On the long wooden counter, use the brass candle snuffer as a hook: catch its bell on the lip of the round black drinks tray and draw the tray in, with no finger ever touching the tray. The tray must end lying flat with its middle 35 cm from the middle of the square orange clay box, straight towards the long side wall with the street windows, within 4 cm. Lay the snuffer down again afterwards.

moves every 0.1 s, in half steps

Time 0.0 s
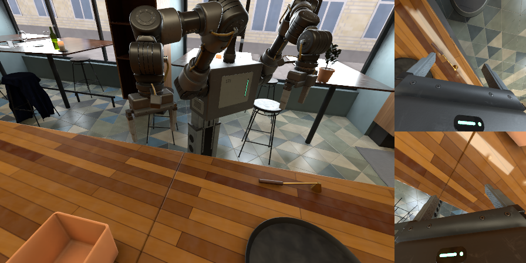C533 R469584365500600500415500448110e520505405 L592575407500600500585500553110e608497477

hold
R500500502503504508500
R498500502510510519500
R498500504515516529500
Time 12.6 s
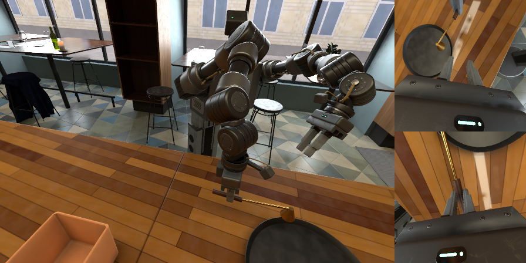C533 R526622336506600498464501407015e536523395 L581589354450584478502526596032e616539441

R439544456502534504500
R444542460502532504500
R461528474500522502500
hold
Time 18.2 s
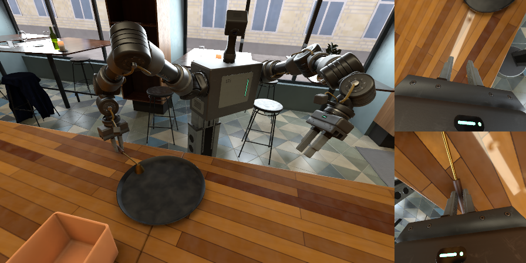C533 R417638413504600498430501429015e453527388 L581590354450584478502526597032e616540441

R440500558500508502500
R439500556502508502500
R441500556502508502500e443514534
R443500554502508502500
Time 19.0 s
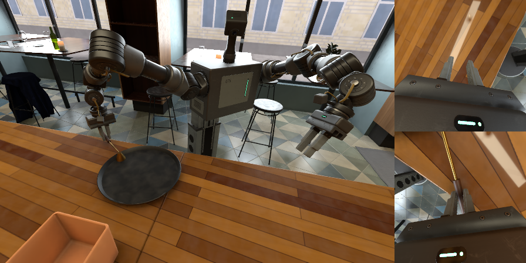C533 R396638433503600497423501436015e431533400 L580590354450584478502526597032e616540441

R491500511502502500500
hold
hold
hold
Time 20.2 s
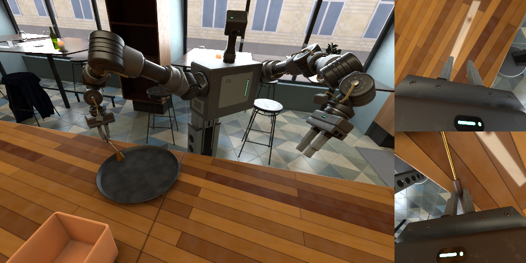C533 R394638434503600498423501437015e430534401 L580590354450584478502526597032e616540441

R499480494500502502500
R499460486500504502500
R493454469498510500500
R485468455496516498500
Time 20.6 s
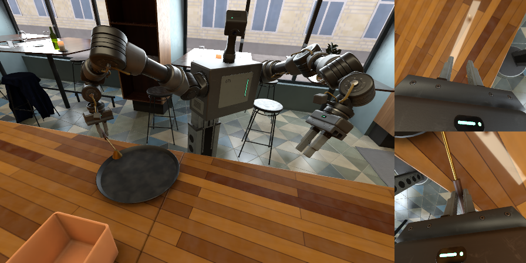C533 R394632431502600498421500439015e434530400 L580590354450584478502526597032e616540441

R475486434494524499500
R466500421494530499500
R461508412494534499500e499512490
R463512413492534499500e493522489
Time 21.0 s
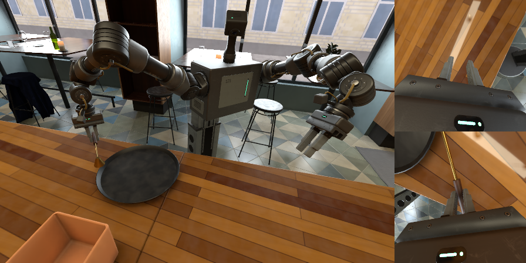C533 R389631419503600494412500452015e435529400 L581590354450584478502526597032e616540441

R468520427492528499500
R478528444494522499500
R484536465496514500500
R490540481498508500500
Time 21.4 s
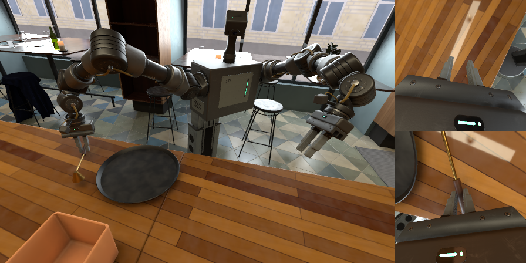C533 R383636405502599490405499470015e433533399 L581590354450584478502526597032e616540441

R497540492
R500534498500500500519
hold
R500506502
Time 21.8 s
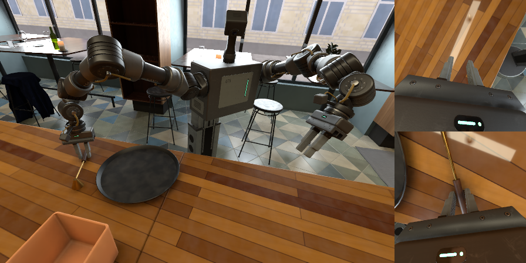C533 R382643404502599490404499471023e430537398 L580590354450584478502526597032e616540441

hold
R500496502
R500476502
R500454504
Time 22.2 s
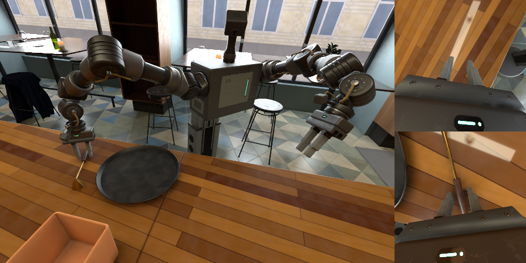C533 R382642404502599490404499470034e431536398 L580590354450584478502526597032e616540441

R501434506
R501426506
R501420506
R501418506
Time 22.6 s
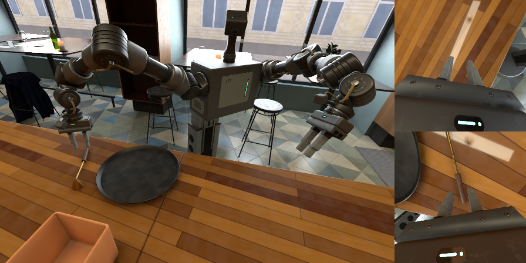C533 R382628405502599490404499471034e435528400 L581590354450584478502526597032e616540441

R499416506e525466506
R498418504e521474504
R500444504
hold
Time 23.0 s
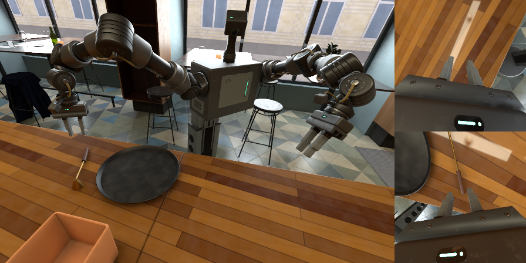C533 R382614406502599490404499470034e439523401 L580590354450584478502526597032e616540441

hold
R498502500
hold
hold
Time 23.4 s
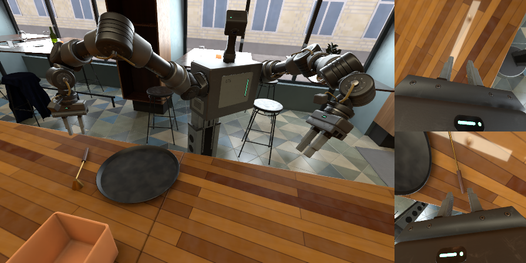C533 R382613406502599490404499470034e439522402 L580590354450584478502526597032e616540441

hold
hold
hold
hold
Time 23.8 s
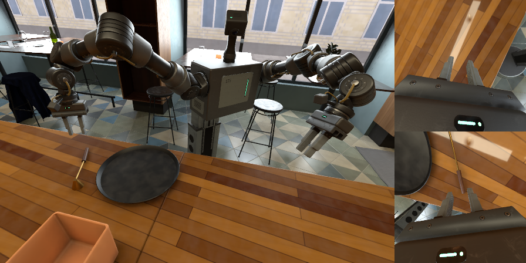C533 R382613406502599490404499470034e439522402 L581590354450584478502526597032e616540441

hold
hold
hold
hold
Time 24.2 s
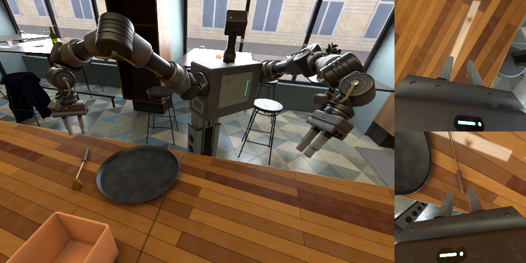C533 R382613406502599490404499470034e439522402 L580590354450584478502526597032e616540441

done
